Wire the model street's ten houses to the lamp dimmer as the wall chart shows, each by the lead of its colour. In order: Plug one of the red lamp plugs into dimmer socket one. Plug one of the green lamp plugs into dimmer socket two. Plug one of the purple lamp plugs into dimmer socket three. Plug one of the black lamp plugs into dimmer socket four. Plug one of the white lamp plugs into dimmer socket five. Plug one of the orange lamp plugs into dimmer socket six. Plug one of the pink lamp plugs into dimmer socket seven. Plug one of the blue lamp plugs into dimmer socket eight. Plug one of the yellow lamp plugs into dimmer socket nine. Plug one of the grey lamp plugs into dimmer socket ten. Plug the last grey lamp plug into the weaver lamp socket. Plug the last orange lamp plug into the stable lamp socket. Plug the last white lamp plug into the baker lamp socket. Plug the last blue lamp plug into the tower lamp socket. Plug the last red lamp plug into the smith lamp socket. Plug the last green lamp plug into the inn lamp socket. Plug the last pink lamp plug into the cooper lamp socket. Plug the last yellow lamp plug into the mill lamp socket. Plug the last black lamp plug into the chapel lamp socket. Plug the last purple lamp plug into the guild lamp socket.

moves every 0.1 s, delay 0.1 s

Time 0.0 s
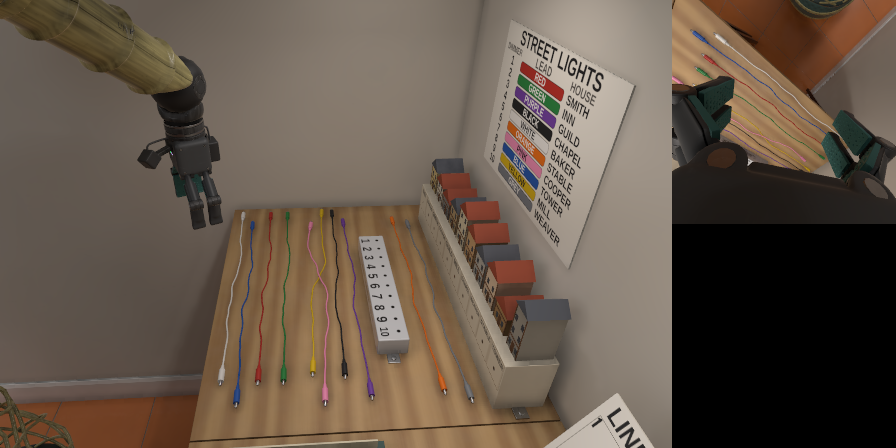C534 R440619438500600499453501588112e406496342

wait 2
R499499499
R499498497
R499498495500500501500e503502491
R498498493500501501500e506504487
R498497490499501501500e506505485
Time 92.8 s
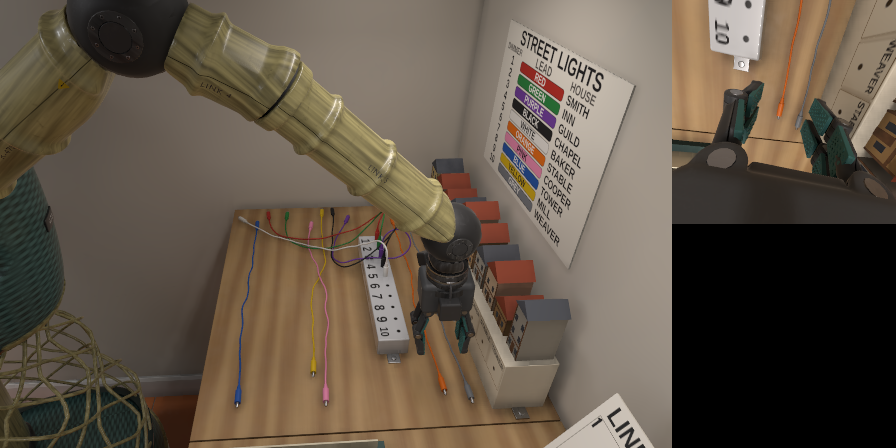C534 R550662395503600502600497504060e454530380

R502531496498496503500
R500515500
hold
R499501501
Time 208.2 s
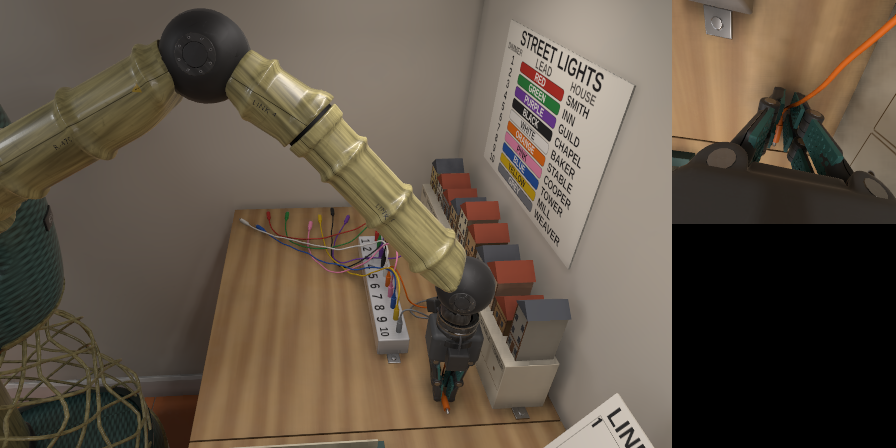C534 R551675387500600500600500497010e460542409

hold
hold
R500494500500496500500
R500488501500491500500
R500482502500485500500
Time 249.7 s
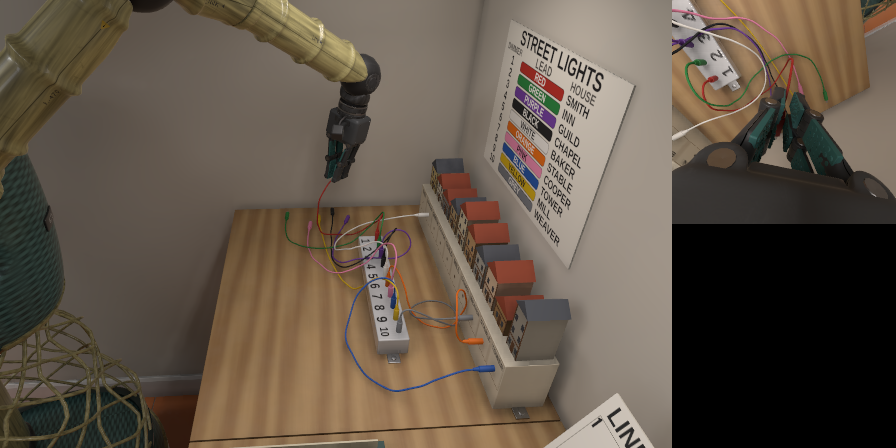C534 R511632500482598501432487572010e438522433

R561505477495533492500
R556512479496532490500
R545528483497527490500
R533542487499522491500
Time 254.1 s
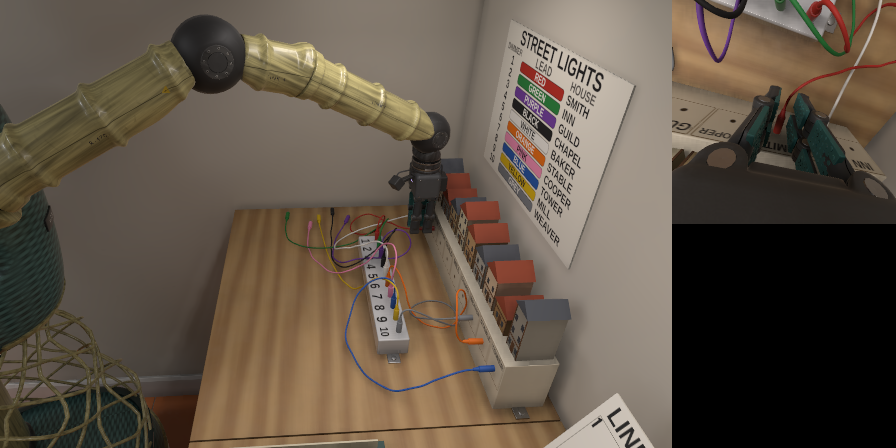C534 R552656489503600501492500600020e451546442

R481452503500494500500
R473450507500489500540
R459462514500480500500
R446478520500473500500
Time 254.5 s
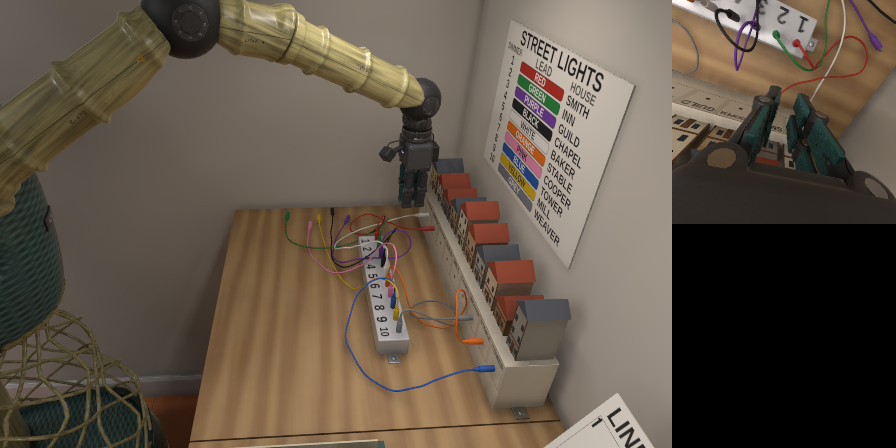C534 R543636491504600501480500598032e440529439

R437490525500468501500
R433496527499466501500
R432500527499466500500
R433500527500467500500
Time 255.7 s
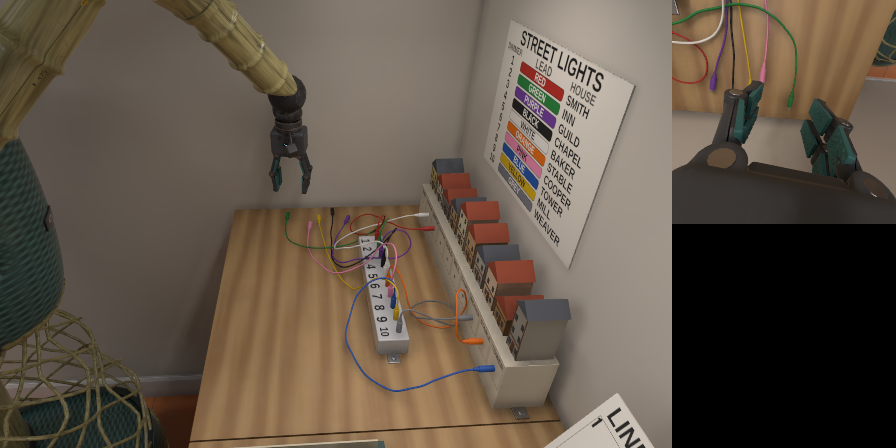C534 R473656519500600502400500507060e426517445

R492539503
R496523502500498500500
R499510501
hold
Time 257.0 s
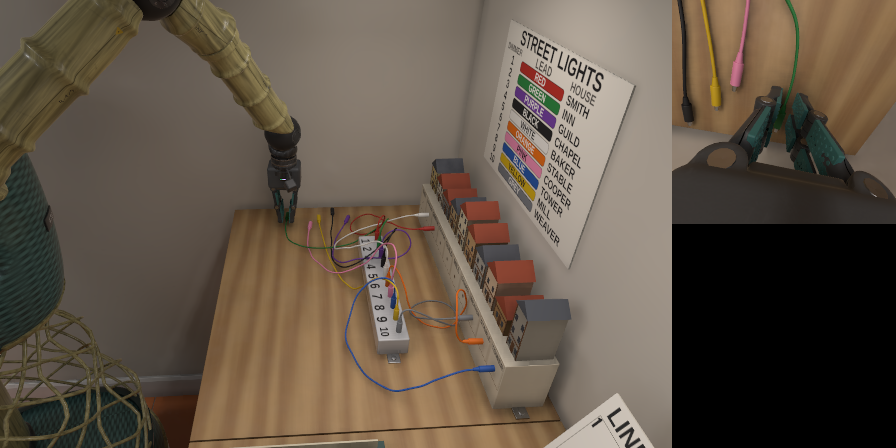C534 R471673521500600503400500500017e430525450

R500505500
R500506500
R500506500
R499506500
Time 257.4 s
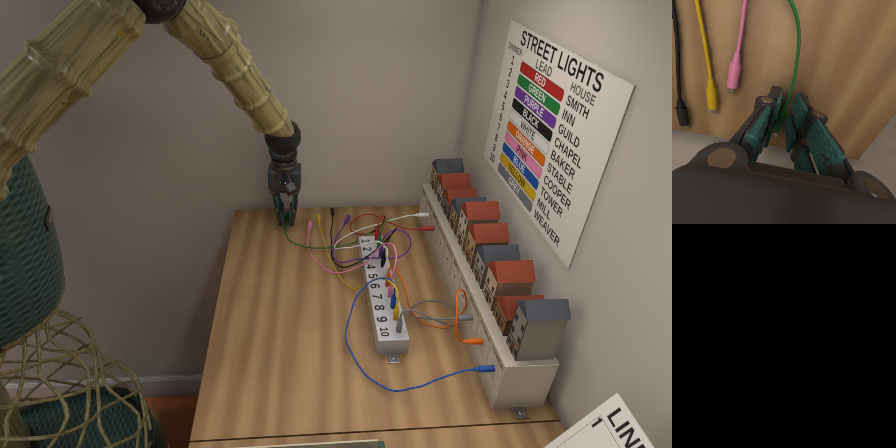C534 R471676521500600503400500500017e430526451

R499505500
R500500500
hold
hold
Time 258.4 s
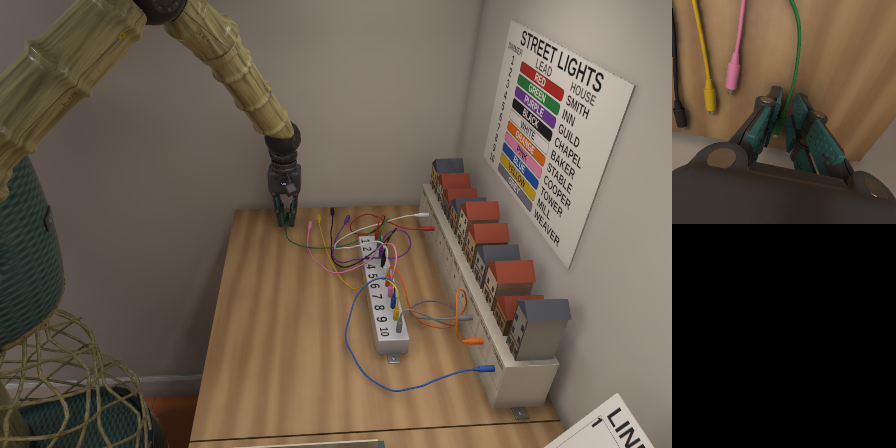C534 R471676521500600503400500500017e430526451

R500499500500500500500
hold
hold
R500500500
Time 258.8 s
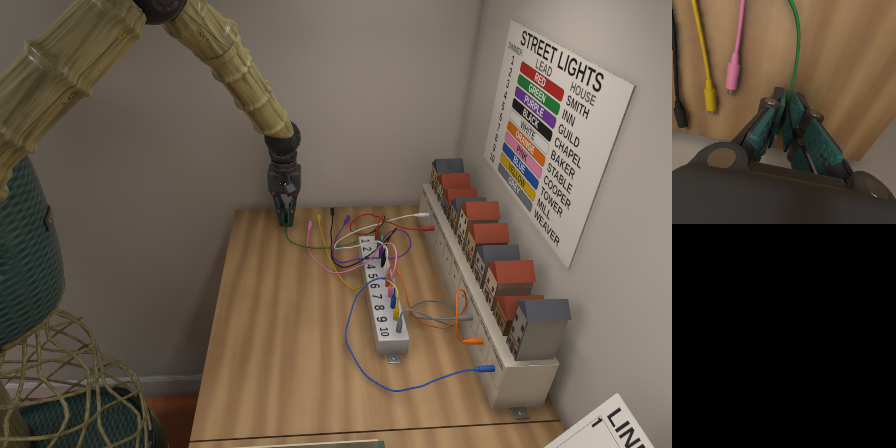C534 R471676521500600503400500500010e430526451

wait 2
R500493500
R500484499
R503469499500503501500
R507456499500506503500
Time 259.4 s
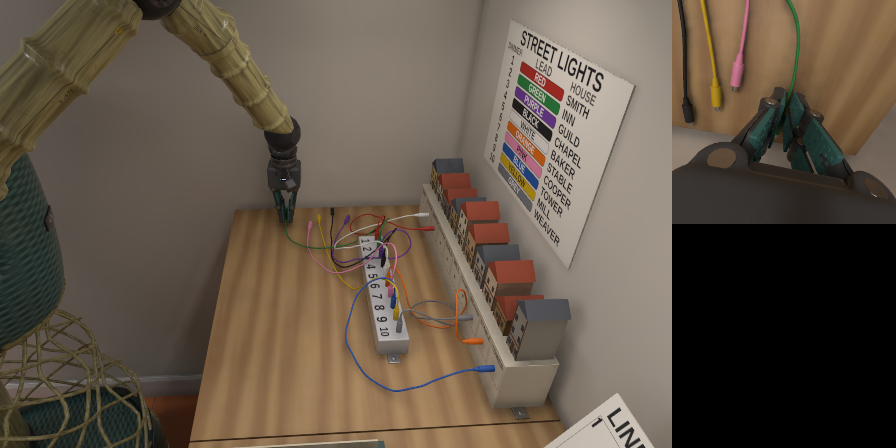C534 R471669520500600503400500502010e429522448

R512446499499510506500
R517441499498514507500
R522441499498517508500
R528445499497520508500
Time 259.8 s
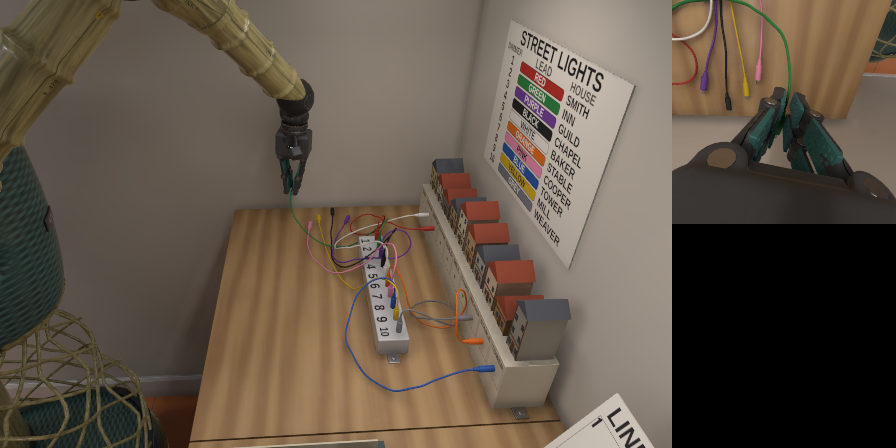C534 R478644520491600502403491522010e427515439

R538460499496524508500
R549477499495527507500
R558492498494531505500
R564499497494533502500
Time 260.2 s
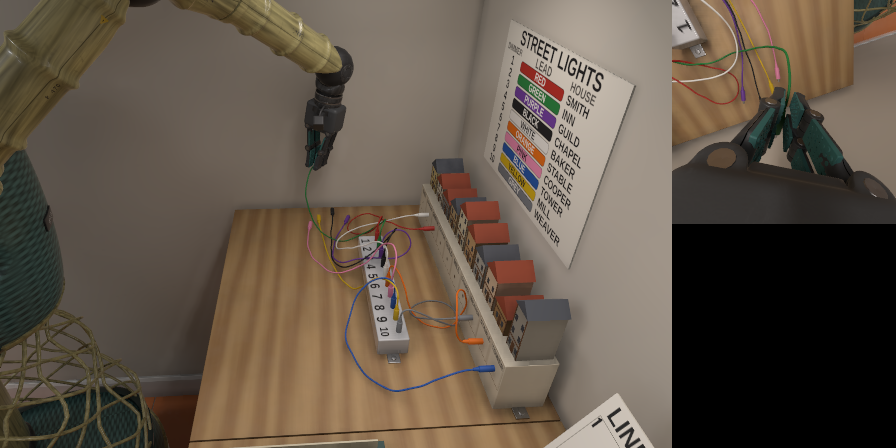C534 R498632519482598501420485559010e433521441

R566501497494534498500
R565502498494534495500
R561506498495533492500
R556514498496530490500
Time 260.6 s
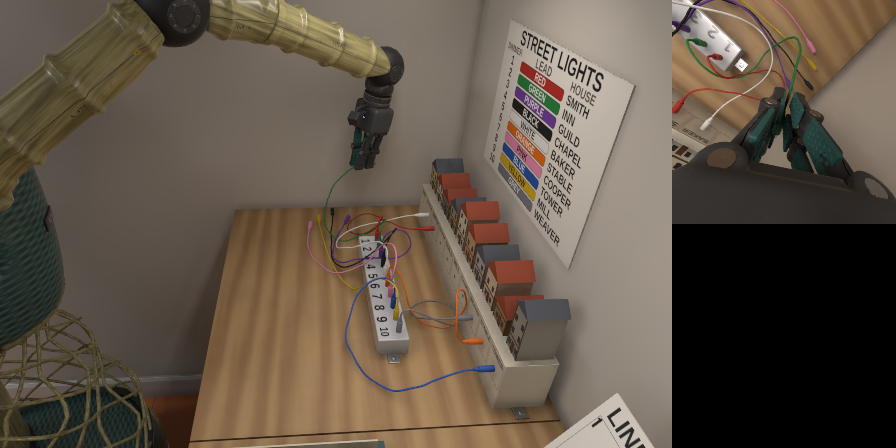C534 R526633517487599501458494591010e441537449

R545528498498526490500
R533542499499521490500
R522550500499515492500
R513548500500510494500
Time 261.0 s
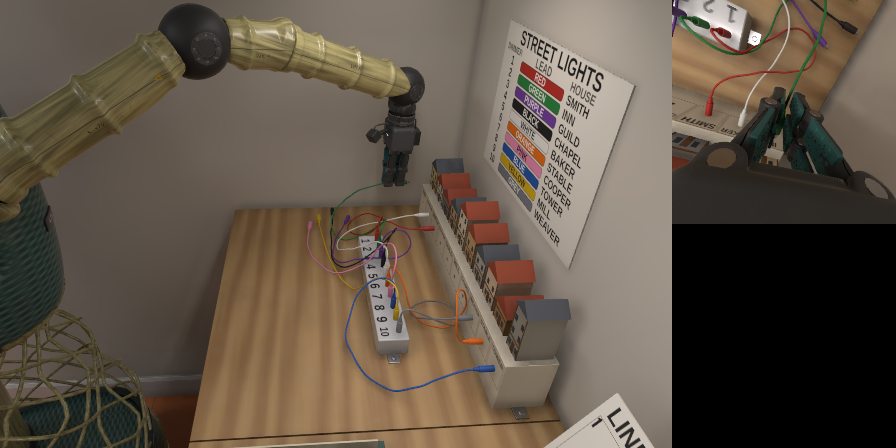C534 R541648516499600500488500599010e445551455

R506536500
R501522500
R499510501500500499500
hold
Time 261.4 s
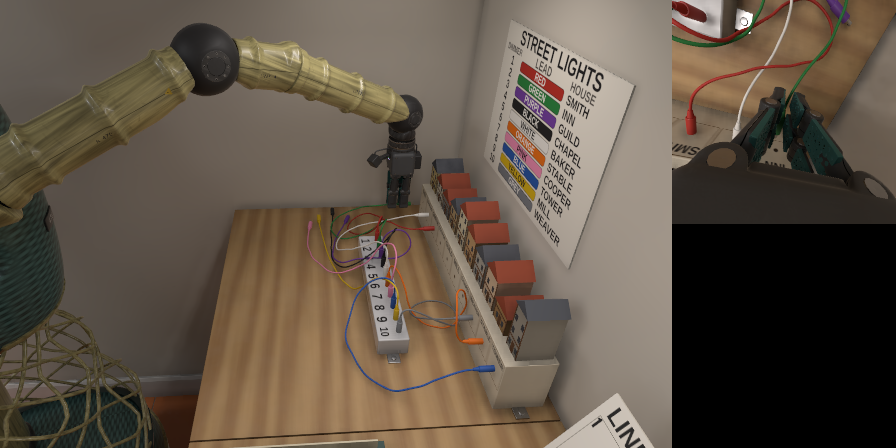C534 R542659516503600501492500600010e447556456

hold
hold
R501500500
R503500501
R504500502
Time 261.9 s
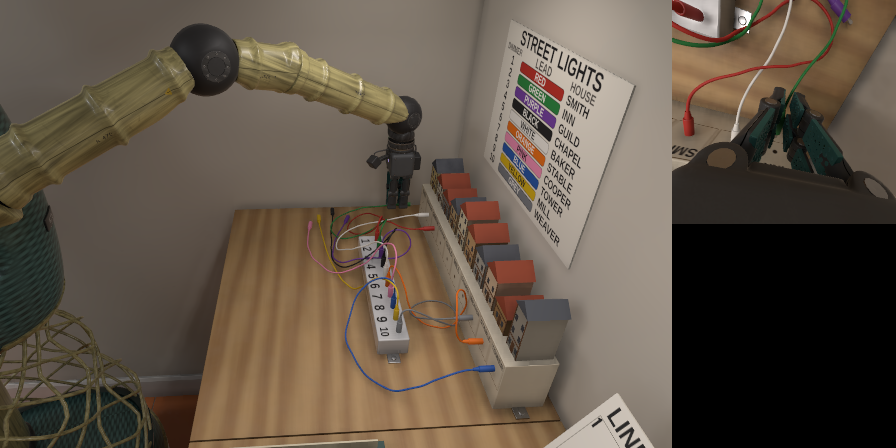C534 R543660517503600500492500600010e447557456

R505500502
R505500502
R505500502
R505500502
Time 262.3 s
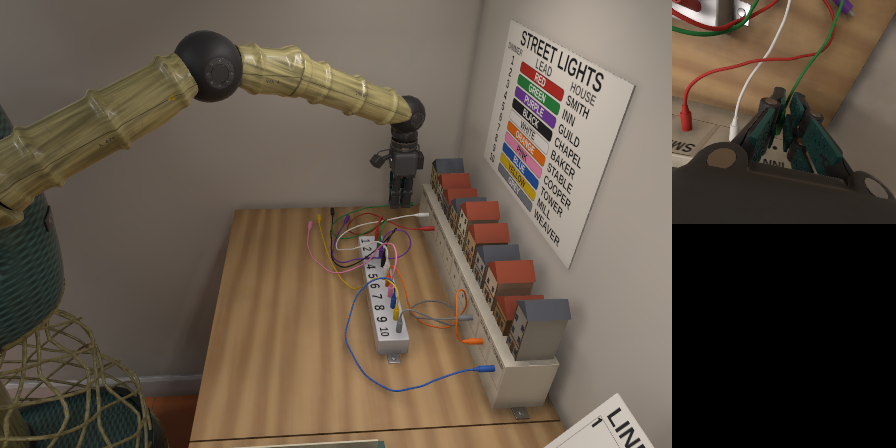C534 R545659518503600500492500600010e448560457

R505499502
R505499502
R505500502500501499500
R506500502
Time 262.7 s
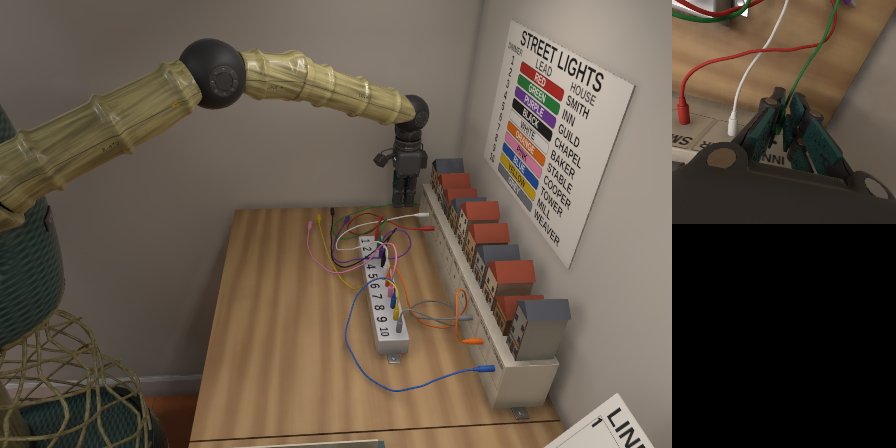C534 R547659518503600500492500600010e449563457

R505500501
R505500500
R505500500
R507500500
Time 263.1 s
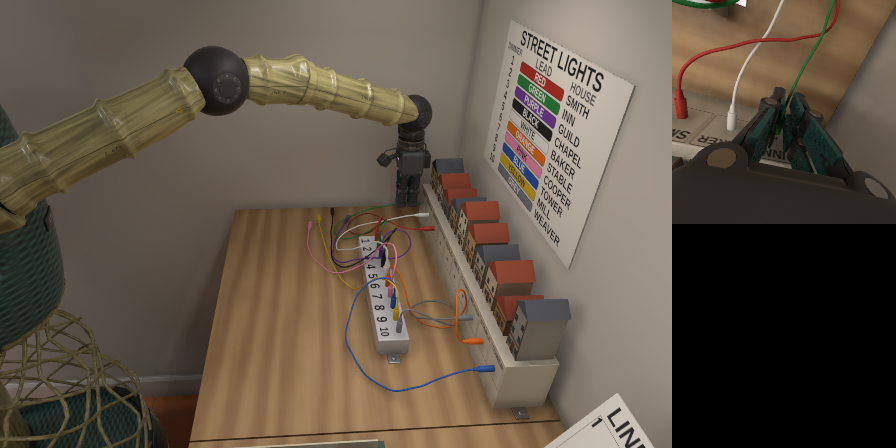C534 R549659519503600500492500600010e451566457

R508500500
R508500500
R510500500
R509500500
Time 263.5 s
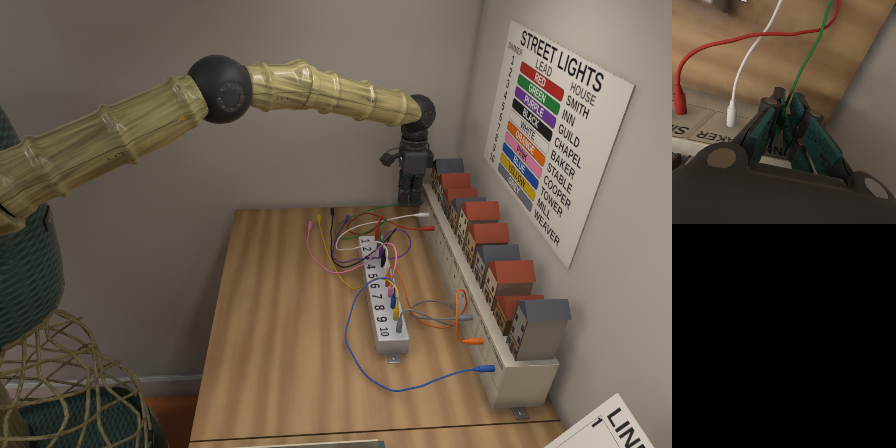C534 R551659519503600500493500600010e452570457

hold
hold
R503500500
R500500500500500499510
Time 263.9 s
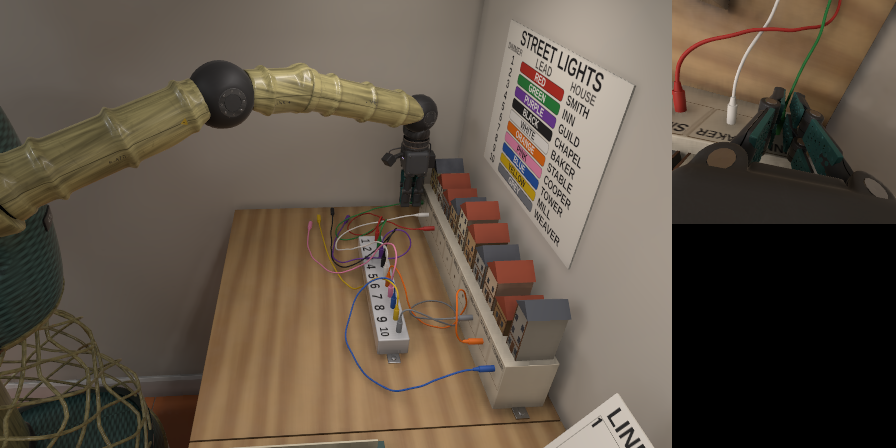C534 R551659519502600500493500600010e452570457

R500499500500500499509
hold
R499499500
R499499500
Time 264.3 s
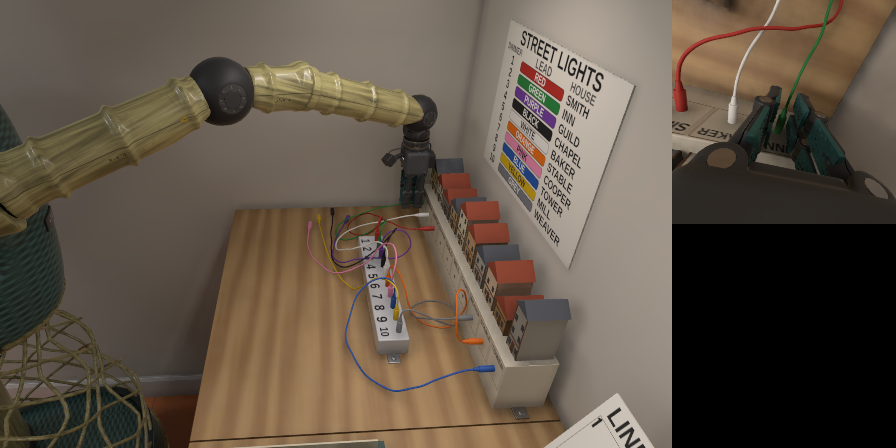C534 R551659519503600500493500600019e452569457

R498496500
R497489500
R493475500
R489463500500499500500
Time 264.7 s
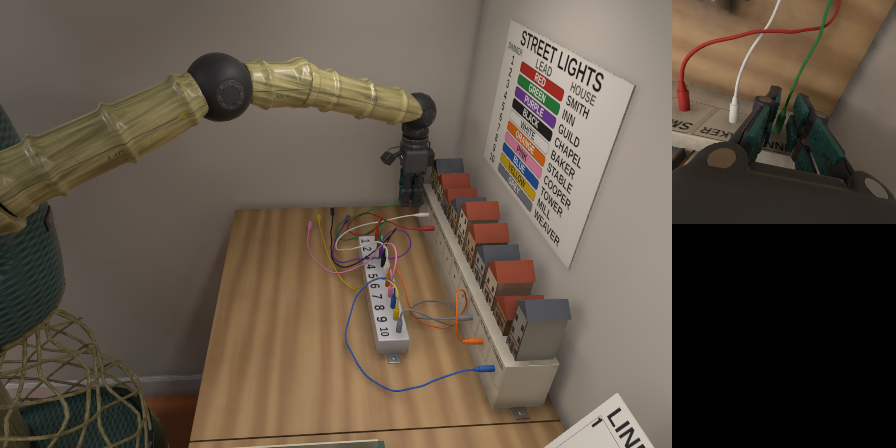C534 R550656519503600500493500600019e450564457

R483454499500495500500
R478452497500490500540
R470461495500483500540
R461474494500476501540
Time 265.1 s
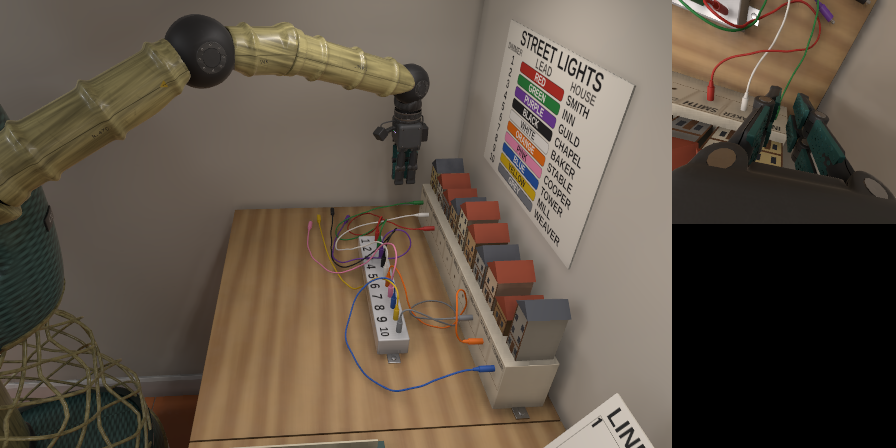C534 R543637518504600501482500598027e442544454

R452487492499471501500
R447495491499468500500
R446499491500467500500
R446499491500468501500
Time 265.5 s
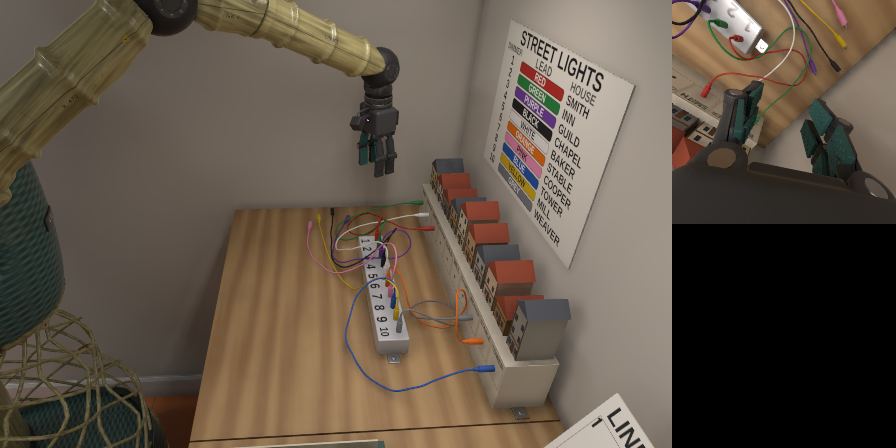C534 R522633515504600501442501581060e431523446

R447502491500468501500
R450508491500468501500
R457522492499472501500
R466537494499476501500
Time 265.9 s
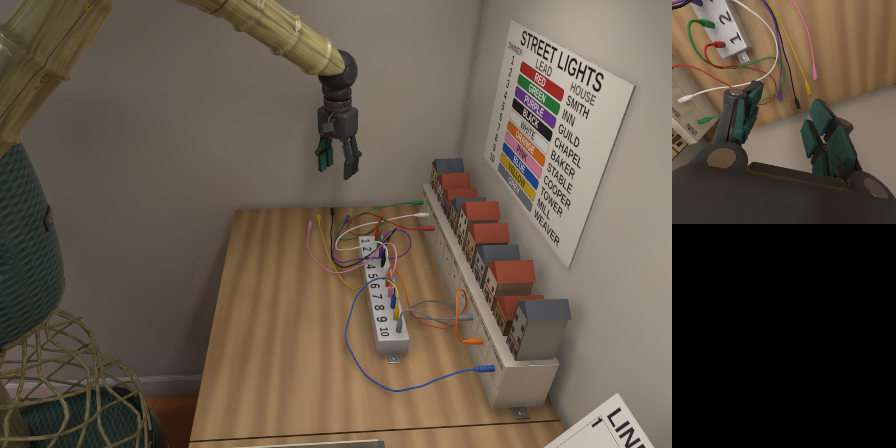C534 R500635511503600503411501545060e425512438

R474552496500478501500
R479558497500481501500
R484555497500485501500
R488549498500489500500
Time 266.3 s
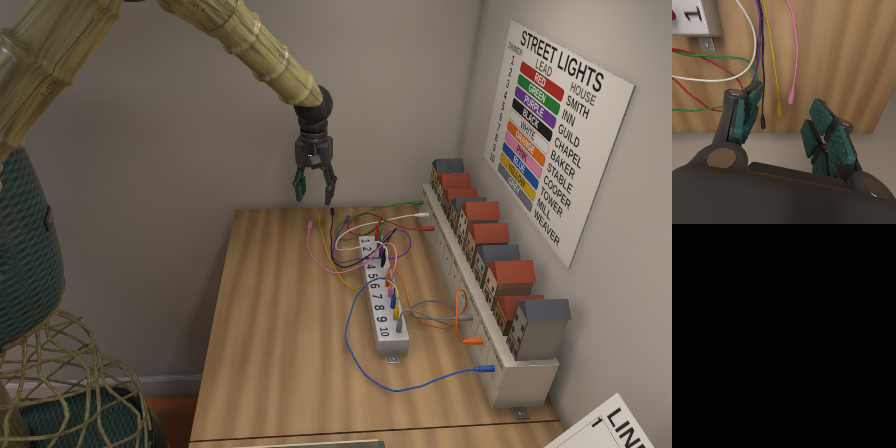C534 R489657509501600502401500516060e432520439

R494535499500494500500
R498520499
R500508500
hold
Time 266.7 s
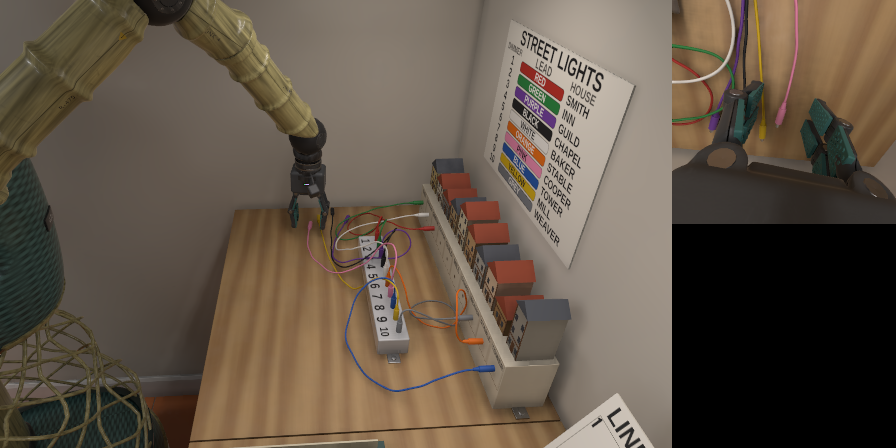C534 R486671509500600502400500508060e436525442

hold
hold
hold
R499500500500500500460
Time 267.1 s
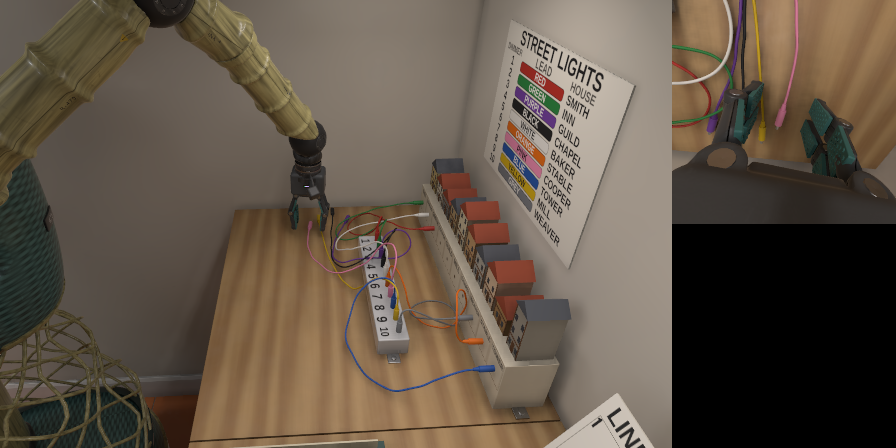C534 R486671509500600502400500508060e436525442

R499502500500500500460
R499504500501500500460
R499505500
R499505500
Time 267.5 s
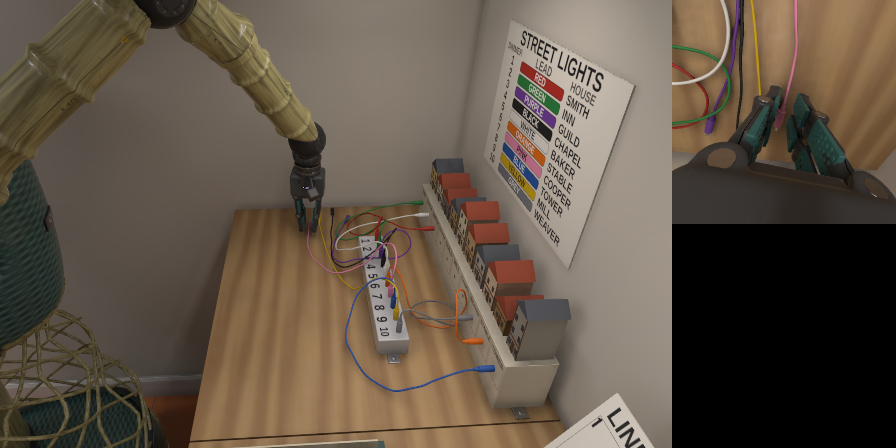C534 R486672509500600503400500508016e437526442

R500506500
R500506500
R500505500
R500505500
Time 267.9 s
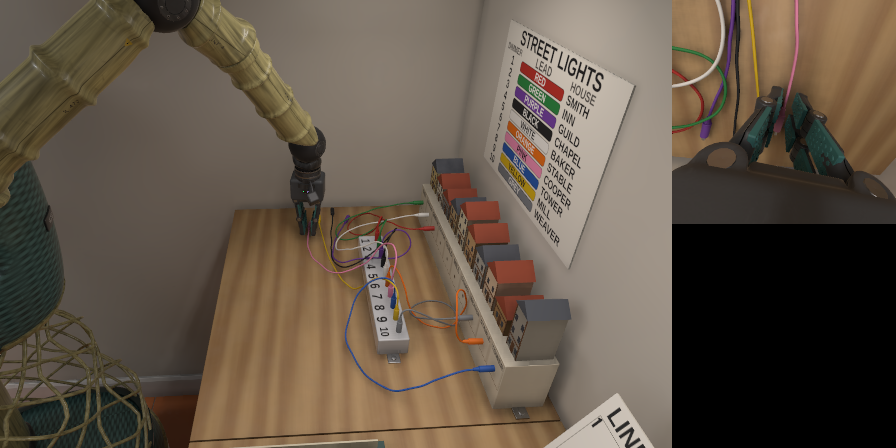C534 R486675509500600503400500508016e437527442

R500506500
R500506501
R500500500
hold
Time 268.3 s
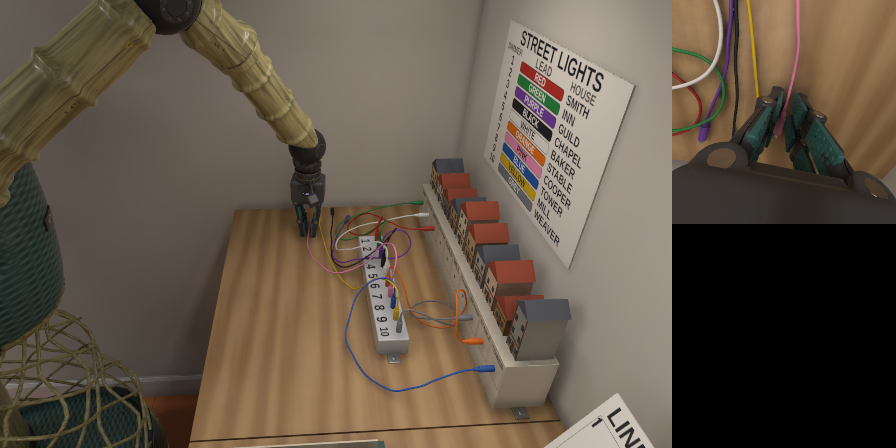C534 R486676509500600503400500508016e437528443

hold
R499500500
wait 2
R499500501
R499500501500500500485
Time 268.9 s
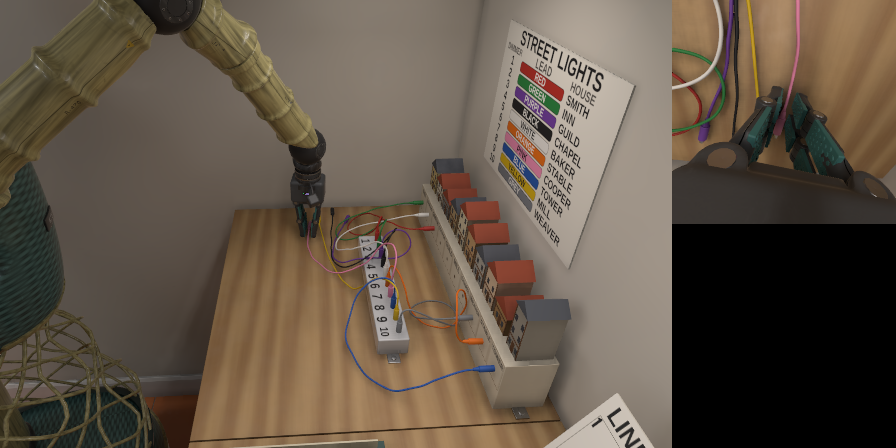C534 R486676509500600503400500508016e438528443

hold
hold
hold
hold
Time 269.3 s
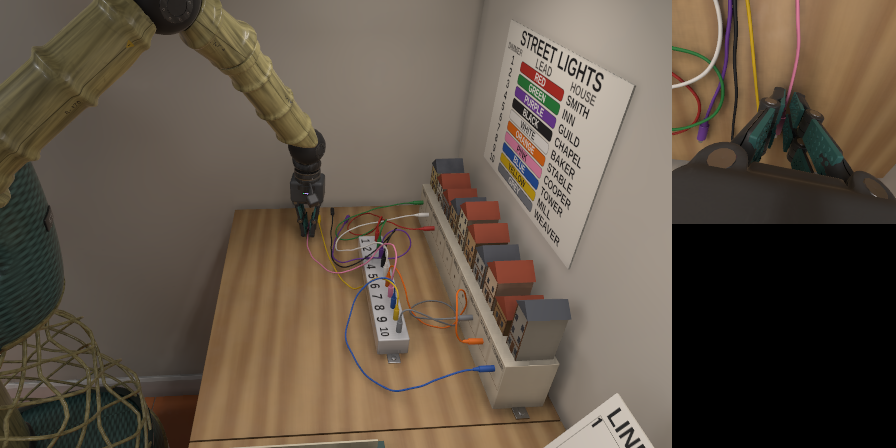C534 R486676509500600503400500508010e437528443

hold
R500493500
R500484499
R502470497500502500500
R505458496500505500500
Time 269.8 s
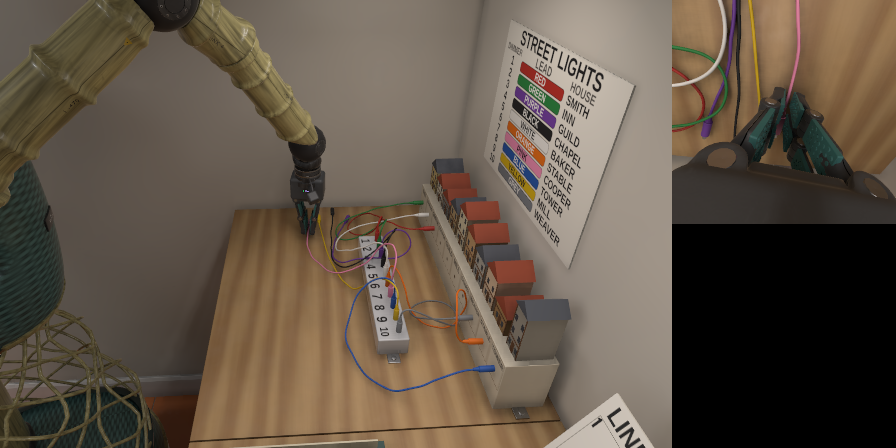C534 R486671509500600503400500508010e435524441

R511447493500510500500
R515441490499514501500
R519441488499516501500
R522446487500518500500
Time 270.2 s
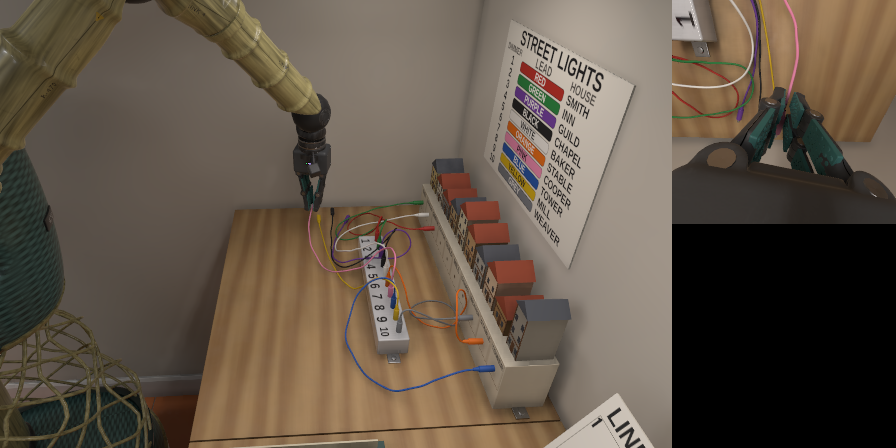C534 R491648505501600503403500525010e428512433

R531459482500523500500
R541475475499527501500
R549490471500529501500
R553498469500531500500
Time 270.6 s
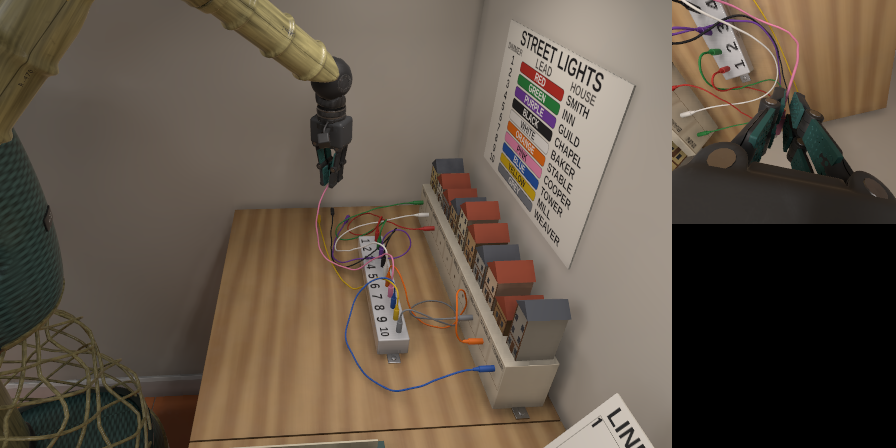C534 R506632496501600502418500557010e428510430

R554500467499532500500
R554501467499532499500
R552506469499531499500
R547513471499529499500
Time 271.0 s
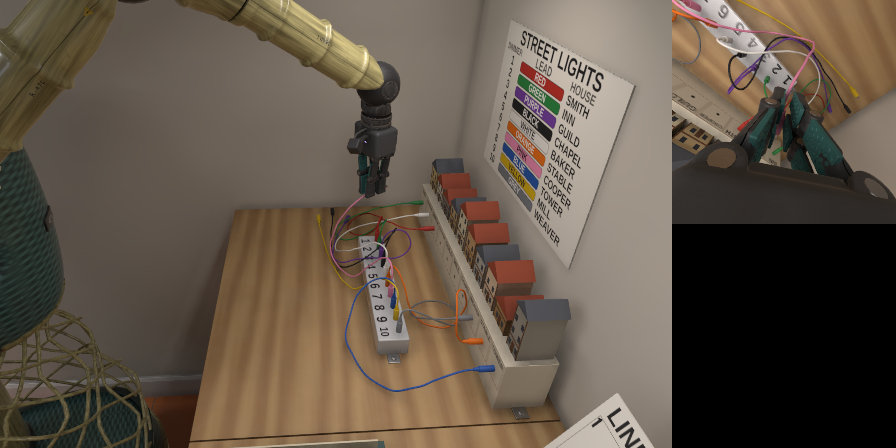C534 R529632482502600501454500589010e436519431

R537529477500525499500
R527543484500520499500
R518549490499514499500
R510547494499509499500
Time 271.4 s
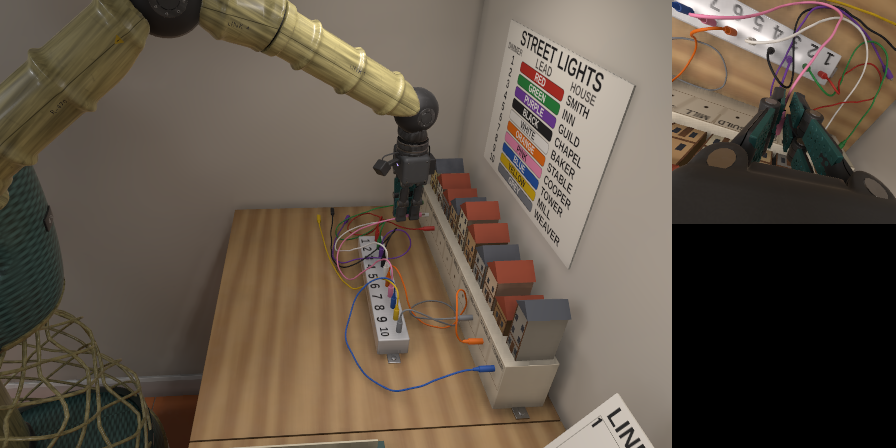C534 R544646472502600500487500599010e445532433

R503535498500504499500
R500521499
R499509500
hold
